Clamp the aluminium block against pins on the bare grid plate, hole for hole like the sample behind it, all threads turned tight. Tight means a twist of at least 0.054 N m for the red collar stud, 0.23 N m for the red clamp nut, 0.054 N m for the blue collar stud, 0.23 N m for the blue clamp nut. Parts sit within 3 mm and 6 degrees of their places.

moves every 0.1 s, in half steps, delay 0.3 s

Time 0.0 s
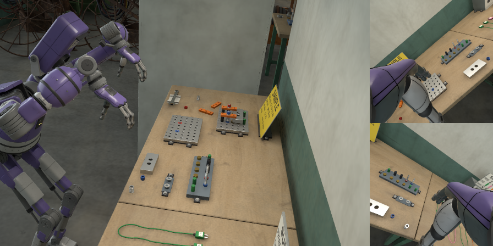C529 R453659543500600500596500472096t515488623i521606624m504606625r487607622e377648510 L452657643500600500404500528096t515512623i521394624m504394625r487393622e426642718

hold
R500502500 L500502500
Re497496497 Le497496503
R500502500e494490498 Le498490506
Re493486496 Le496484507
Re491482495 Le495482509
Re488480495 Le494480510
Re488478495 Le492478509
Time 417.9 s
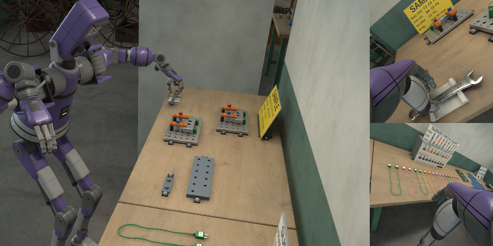C529 R404657499500600500564500423096t515488623i521606624m504606625r487607622e325651512 L503723759500600500401500514028t515475625i524432625m506432625r490460566e409667745

L501510490
L502520483
L502526483
L502528486
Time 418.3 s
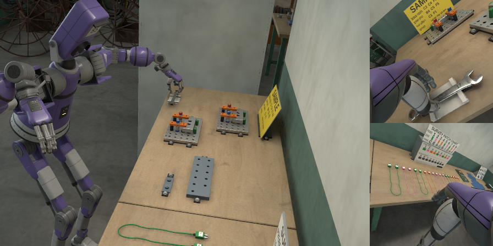C529 R404657499500600500564500423096t515488623i521606624m504606625r487607622e325651512 L503723759500600500401500514028t515475625i524432625m506432625r490460566e409667745

L500526492
L500520497
hold
L500504500
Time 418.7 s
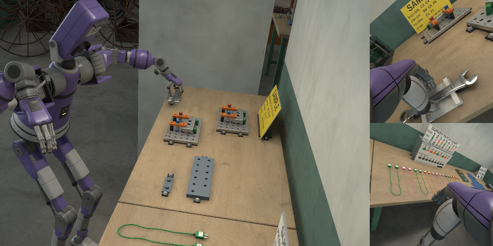C529 R404657499500600500564500423096t515488623i521606624m504606625r487607622e325651512 L503728756500600500401500514028t515475625i524432625m506432625r490460566e409668745

hold
L500500500
Lt500497500i500502500m500502500
Lt500494500i500505500m500505500
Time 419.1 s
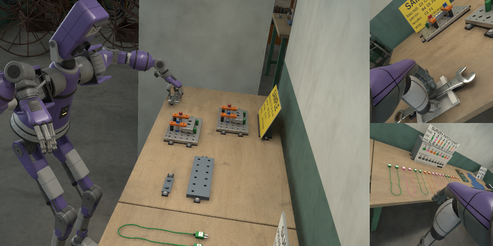C529 R404657499500600500564500423096t515488623i521606624m504606625r487607622e325651512 L503731755500600500401500514028t515475625i524432625m506432625r490460566e409668744

L499498501499500501500t500494500
Lt500495500i500505500m500505500
Lt500495500i500505500m500505500
Lt500494500i500505500m500505500
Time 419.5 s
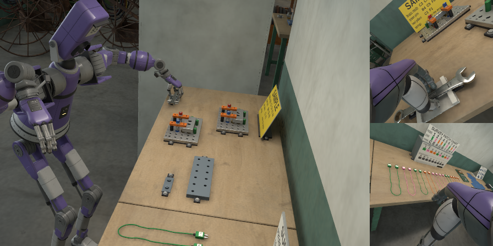C529 R404657499500600500564500423096t515488623i521606624m504606625r487607622e325651512 L503731755500600500401500514021t515471625i524435625m506435625r490460566e409668744

Lt500496499i499502500m500501500
Lt501489496i499504498m500503498r500500498
Lt501483494i498507497m500506497r500500497
Lt502482494i499508497m500508497r500500497
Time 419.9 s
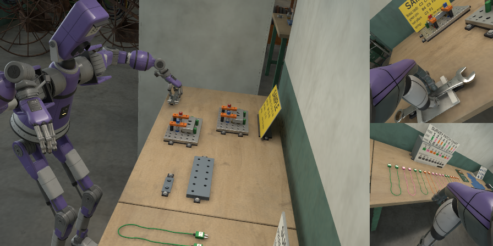C529 R404657499500600500564500423096t515488623i521606624m504606625r487607622e325651512 L503731755500600500401500514015t515469626i524439626m506439626r490460566e409668745

L500498500i499509497m499509496r500500497
L500486500r500500497
L500474500r500500497
L500466500m500508497r500500497
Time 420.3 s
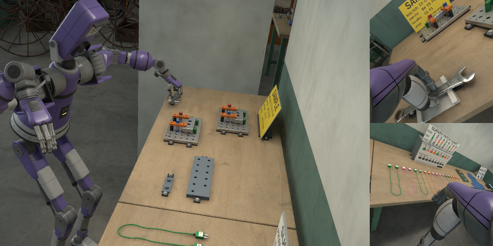C529 R404657499500600500564500423096t515488623i521606624m504606625r487607622e325651512 L503731755500600500401500514013t515467624i524439625m506439625r490460563e409668745

L500466500
L500476500t501482494r500499497
hold
hold
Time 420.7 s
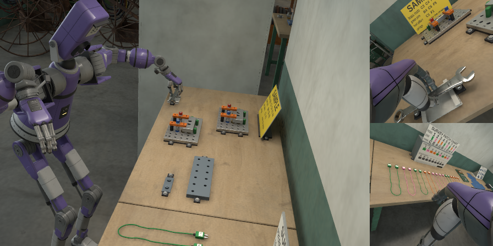C529 R404657499500600500564500423096t515488623i521606624m504606625r487607622e325651512 L503725756500600500401500514013t515467624i524439625m506439625r490460559e408667745

Lr500499499
L501496499
L502478494
L505458488r499499499
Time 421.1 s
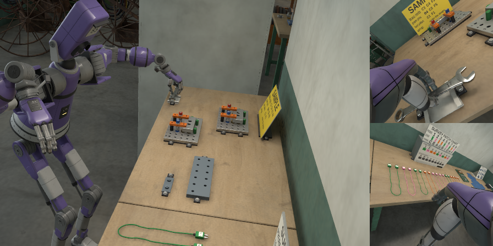C529 R404657499500600500564500423096t515488623i521606624m504606625r487607622e325651512 L503723756500600500401500514013t515467624i524439625m506439625r490459557e408666745

L512458465500512500500e506498500
L522468439500528500500
L531480423500536500500
L533488414499536499500
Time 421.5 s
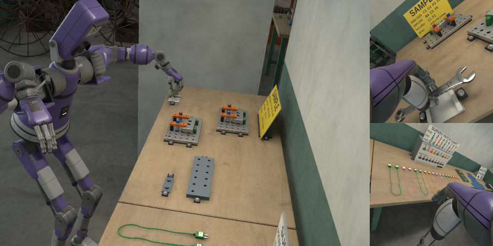C529 R404657499500600500564500423096t515488623i521606624m504606625r487607622e325651512 L504716752500600500402500517013t515467624i524439625m506439625r489457555e409665745

L533492412499536499500
L534490410499536499500
L534490410499538499500
L533492414499536499500
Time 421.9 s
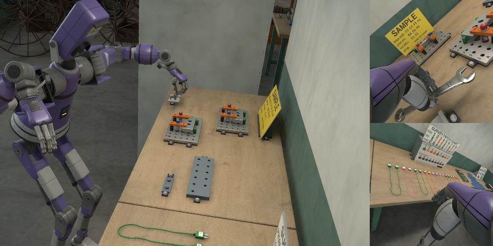C529 R404657499500600500564500423096t515488623i521606624m504606625r487607622e326651512 L511713734500600500410500543013t515467624i524439625m506439625r489457555e417663744

L533492412499536499500
L534490410499536499500
L533492412500536500500t503483494m499509496
L533492412499536499500
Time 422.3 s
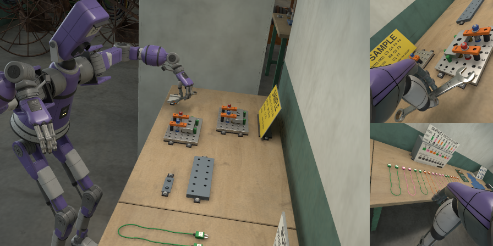C529 R404657499500600500564500423096t515488623i521606624m504606625r487607622e326651512 L519711713501600499426502567013t515467624i524439625m506439625r489457555e430660742

L533490412499536499500
L533490412499536499500
L535490413499536499500
L533492412499536499500e576472442
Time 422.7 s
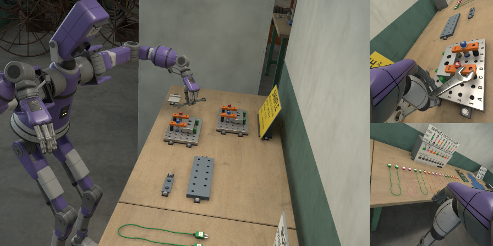C529 R404657499500600500564500423096t515488623i521606624m504606625r487607622e326651512 L525710696501600498444502583013t516467624i524439625m506439625r489457555e441657737

L533492412499536499500e575470433
L536490411499536499500e573480421
L531496420500536500500
L528504426500534500500
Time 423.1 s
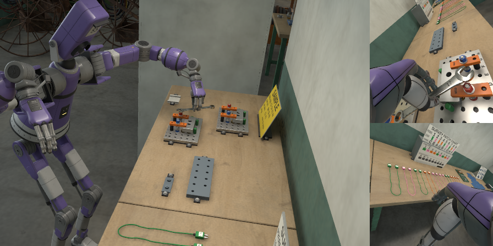C529 R404657499500600500564500423096t515488623i521606624m504606625r487607622e325650512 L533708676501600497470503595013t516467624i524439625m506439625r489457555e457652726

L520526448500522500500
L510540474
L502530491t501483494i498509497m500508496
L500510500
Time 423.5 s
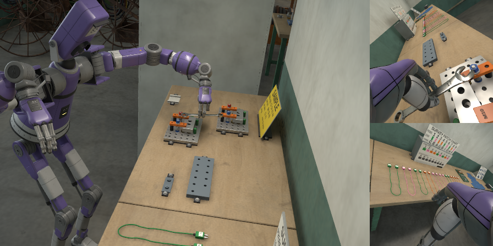C529 R404657499500600500564500423096t515488623i521606624m504606625r487607622e325650512 L540710658500600496496504600013t516467624i524439625m506439625r489457555e474651705

hold
hold
L494504498500504503500
L488506495502508504500
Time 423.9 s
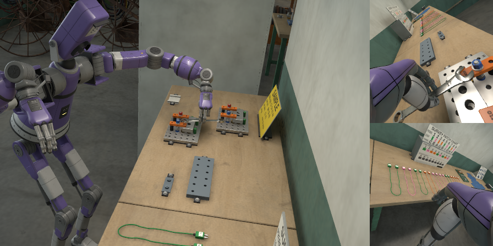C529 R404657499500600500564500423096t515488623i521606624m504606625r487607622e325650512 L540714657500600496497504600013t516467624i524439625m506440625r489457555e474652703

L487504497502506504500
L487502497
L490502496501502501500
L493500496
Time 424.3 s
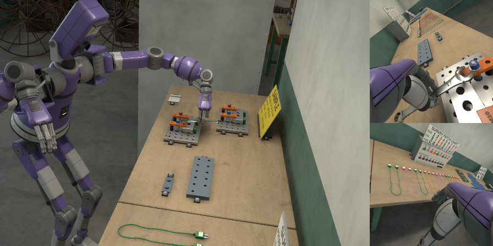C529 R404657499500600500564500423096t515488623i521606624m504606625r487607622e325650512 L538715657498600497500503600013t516467624i524439625m506440625r489457555e475653702

L494498498
L493498499t500483494m500507497
hold
hold
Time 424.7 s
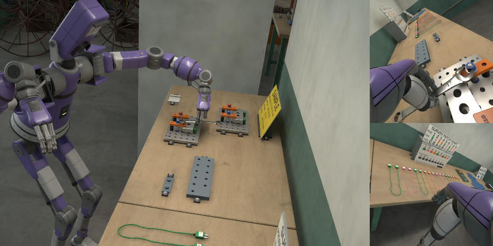C529 R404657499500600500564500423096t515488623i521606624m504606625r487607622e325650512 L536715656497600498501502600013t516467624i524439625m506440625r489457555e474653703

hold
L496500499
L490500496
L489498498
L491498498
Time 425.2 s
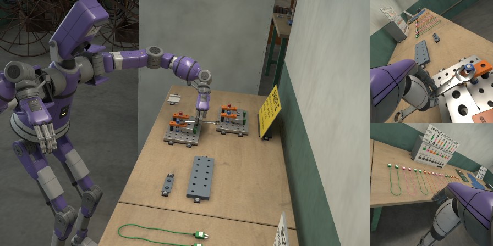C529 R404657499500600500564500423096t515488623i521606624m504606625r487607622e325650512 L536715656497600498501502600013t515467624i524439625m506439625r489457555e474652705

L494498498
hold
hold
L497500500
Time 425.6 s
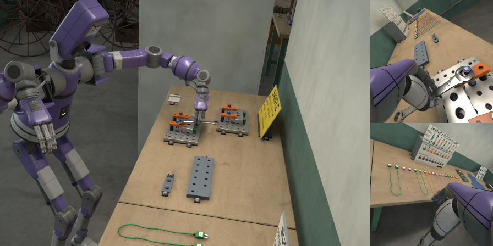C529 R404657499500600500564500423096t515488623i521606624m504606625r487607622e325650512 L533715655497600498501502600013t515467624i524439625m506439625r489457555e473652707

L494500498500502500500
L495498488500514500500
L497498476500528500500e520498462
L498500472500534500500e525498450
L497498470500536500500
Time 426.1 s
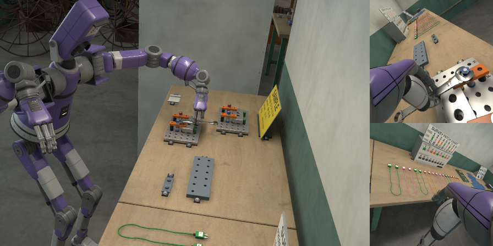C529 R404657499500600500564500423096t515488623i521606624m504606625r487607622e325650512 L533715655497600498503502600013t515467624i524439625m506439625r489457555e473652706

L494498471500536500500
L493498469500536500500
L490500472500536500500
L488500471500536500500
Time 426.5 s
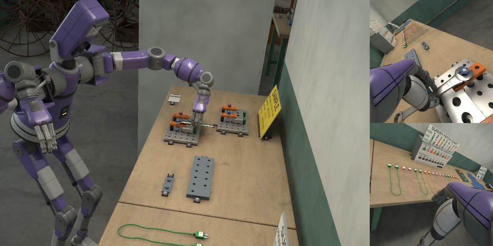C529 R404657499500600500564500423096t515488623i521606624m504606625r487607622e325651512 L532715649496600499528502596013t516467624i523439625m506440624r489457555e478653695

L487500472500534500500
L486500474501534501500
L483498474501536501500
L482498476500536500500
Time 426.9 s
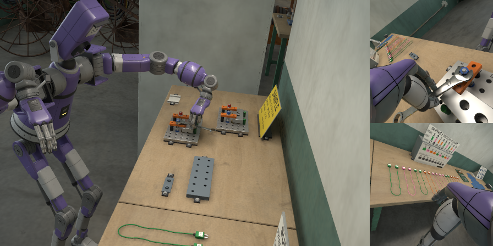C529 R404657499500600500564500423096t515488623i521606624m504606625r487607622e325651512 L530715644496600500552502585013t516468624i523440625m506440624r489457555e481655685

L480500477500536500500
L479500479500536500500
L476500479499536501500t499481494m500505498
L475498480500536500500
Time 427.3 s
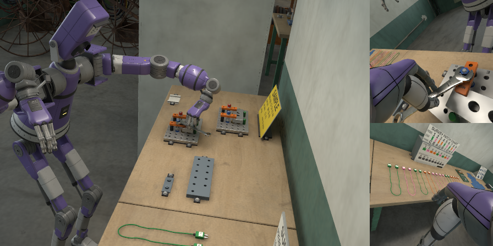C529 R404657499500600500564500423096t515488623i521606624m504606625r487607622e325651512 L527715639497600501572502569013t516468625i523440625m506441624r489457555e482656676

L473498482501536501500
L472498483501536501500
L472500486500536500500
L474498487500534500500i499507498m499504499
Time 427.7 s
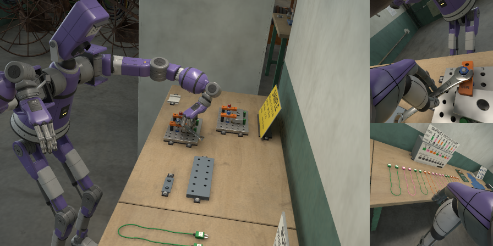C529 R404657499500600500564500423096t515488623i521606624m504606625r487607622e325651512 L523715635497600502588502548013t515469625i523440625m507441624r489457555e483656671

L481498491499522501500
hold
L494500498
hold
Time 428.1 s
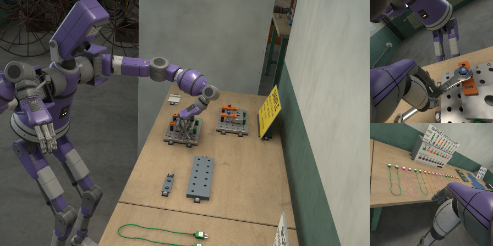C529 R404657499500600500564500423096t515488623i521606624m504606625r487607622e325651512 L518715633498600503597502525013t515469625i523440625m506441624r489457555e483655670

hold
L499500499501496501500
L503500500501492501500
L504498501500492500500
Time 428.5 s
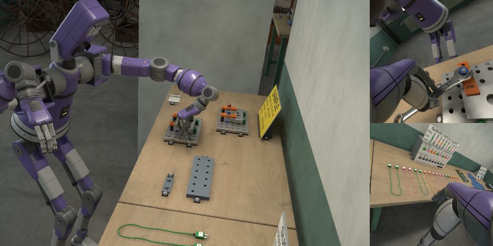C529 R404657499500600500564500423096t515488623i521606624m504606625r487607622e325651512 L517715633497600502597502524013t515469625i523440625m506441625r489457555e483655670

L506498500500492500500
L507500495500494500500
L509500490
L510498485
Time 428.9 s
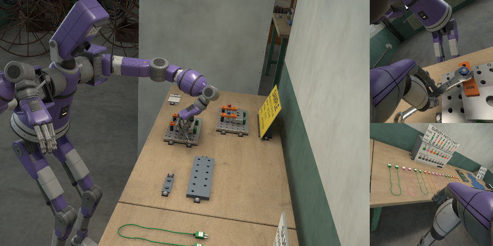C529 R404657499500600500564500423096t515488623i521606624m504606625r487607622e325651512 L518715633497600502595502530013t515468625i523439626m506440625r489457555e483656669

L512500484
L513500482
L513496482501500499500
L507476493m500508496
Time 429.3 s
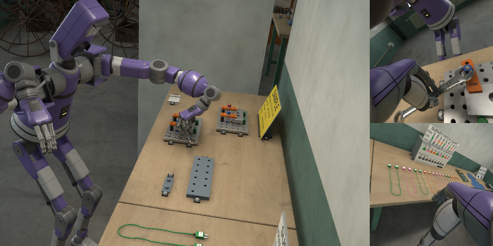C529 R404657499500600500564500423096t515488623i521606624m504606625r487607622e325651512 L521715630496600502595503531013t515467625i523439626m506439625r489457555e483657663

L500456508500498500500
L498460520500484500500
L496478526500468500500e505468585
L495490530500462500500t503483494e501478592
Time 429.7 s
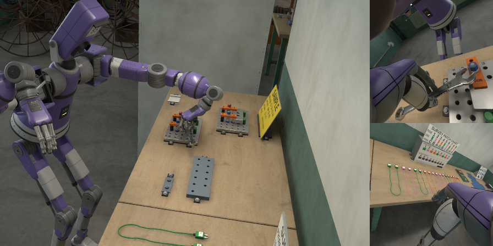C529 R404657499500600500564500423096t515488623i521606624m504606625r487607622e325651512 L522712628497600503595502531013t513467624i523439626m506438626r489457555e482658656

L495496533500462500500e494486588
L495500536499462501500e488492583
L495498539499462501500
L495500539500462500500
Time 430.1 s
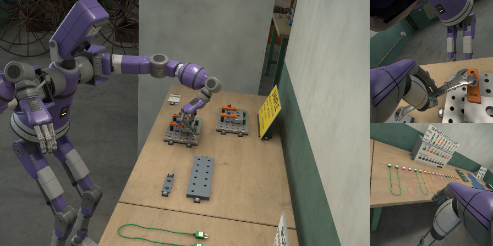C529 R404657499500600500564500423096t515488623i521606624m504606625r487607622e325650512 L521707634497600502586502551013t513467624i523439626m506438625r489457555e483652672

L495500536499462499500
L494500537499462499500
L494500537499462501500
L494500537499464501500
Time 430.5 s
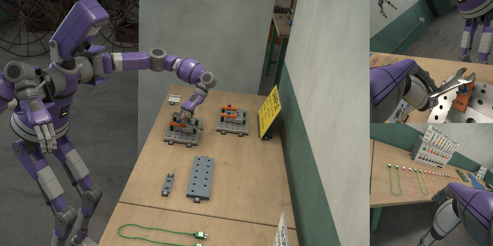C529 R404657499500600500564500423096t515488623i521606624m504606625r487607622e325651512 L520707642496600501567502574013t514467624i523439626m506439625r489457555e480650690

L495502539500464500500t504483494
L495500539500462500500e465494557
L495500533499466501500
L496500520499480501500
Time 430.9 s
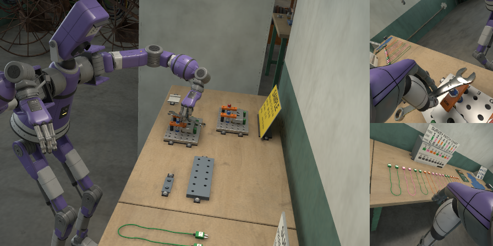C529 R404657499500600500564500423096t515488623i521606624m504606625r487607622e325651512 L519708650496600499544502590013t514467624i523439626m506439625r489457555e474651705

hold
hold
hold
L498500517501484499500
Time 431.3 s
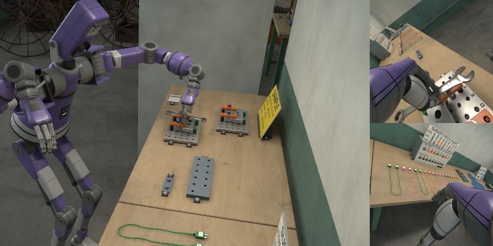C529 R404657499500600500564500423096t515488623i521606624m504606625r487607622e326651512 L518708656496600498524503597013t515467624i523439626m506439625r489457555e467650715

L495500533501468499500
L494500537500464500500
L494500537499462501500
L495500536500462500500
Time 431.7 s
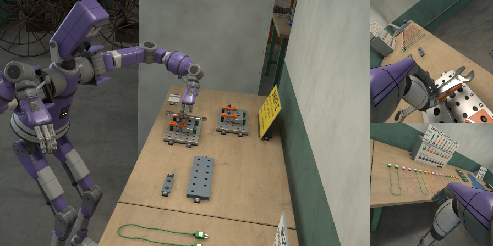C529 R404657499500600500564500423096t515488623i521606624m504606625r487607622e326651512 L518708659497600498513502599013t515467624i523439626m506439625r489457555e463651719

L494500537500462500500
L494500537500462500500
L494500537500462500500
L494500537500464500500
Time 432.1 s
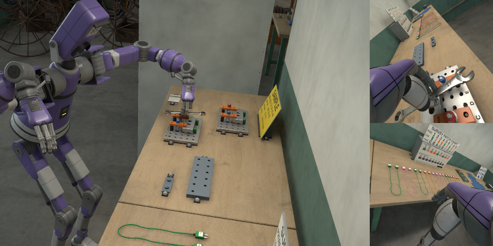C529 R404657499500600500564500423096t515488623i521606624m504606625r487607622e326651512 L517708666497600497488502599013t515467624i523439626m506439625r489457555e456652726

L494500537500462500500
L494500537500462500500
L494500537500464500500
L495500536500464500500t501484495i499509497
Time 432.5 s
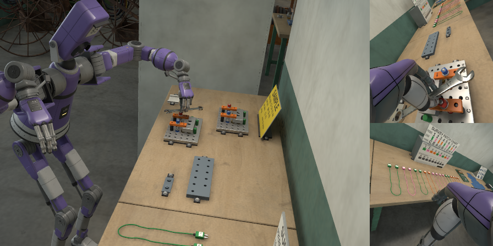C529 R404657499500600500564500423096t515488623i521606624m504606625r487607622e326651512 L516709675498600496460502591013t515467624i523439626m506439625r489457555e446655734

L495502536500462500500
L494500537500462500500e461514514
L494500537500462500500e465514512
L494500537500462500500e467512510
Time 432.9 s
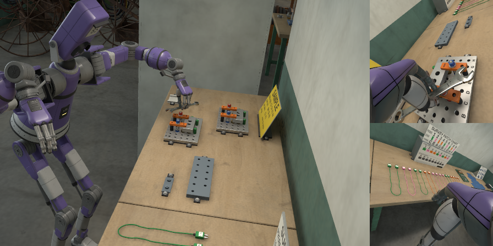C529 R404657499500600500564500423096t515488623i521606624m504606625r487607622e326651512 L514709684499600496433503574013t515467624i524439626m506439625r489457555e435658740

L495500536500464500500
L495500536500464500500
L494502537500462500500
L492502536500462500500
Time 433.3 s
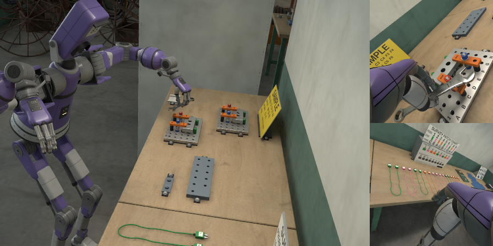C529 R404657499500600500564500423096t515488623i521606624m504606625r487607622e325651512 L513709691500600495416503555013t515467624i524439626m506439625r489457555e429660742

L494500537500462500500
L494502534500462500500
L495506530500464500500e486510501
L497518521501476501500
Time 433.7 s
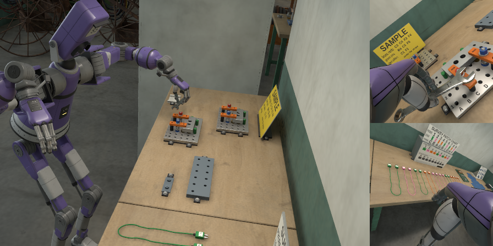C529 R404657499500600500564500423096t515488623i521606624m504606625r487607622e325651512 L512709700502600496403503525013t515467624i524439626m506439625r489457555e421660744

L498526514500488500500t503483495
L498520509500494500500
hold
hold
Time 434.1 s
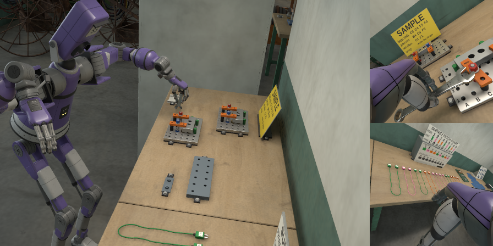C529 R404657499500600500564500423096t515488623i521606624m504606625r487607622e325651512 L511712705502600496400503507013t515467624i524439626m506439625r489457555e419662744

hold
hold
L504504493501498499500
L506506487504498496500
L505504486504498496500
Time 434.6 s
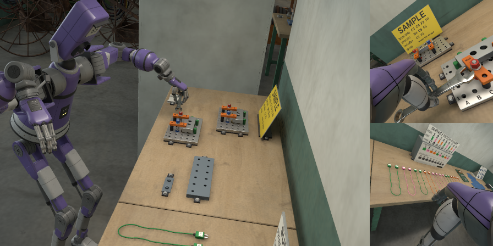C529 R404657499500600500564500423096t515488623i521606624m504606625r487607622e325651512 L511714706502600496400503505013t515467625i524439626m506439625r489457555e419662744

L503502487
L504500490
L502500491
L501500493
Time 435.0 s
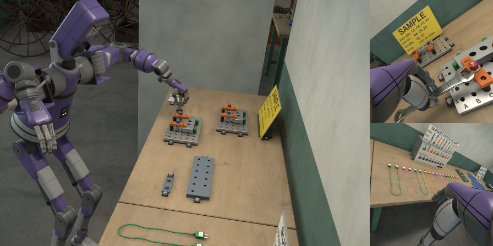C529 R404657499500600500564500423096t515488623i521606624m504606625r487607622e325651512 L512715703505600498400505504013t515467625i524439626m506439625r489457555e421661744

L501498493
hold
hold
hold
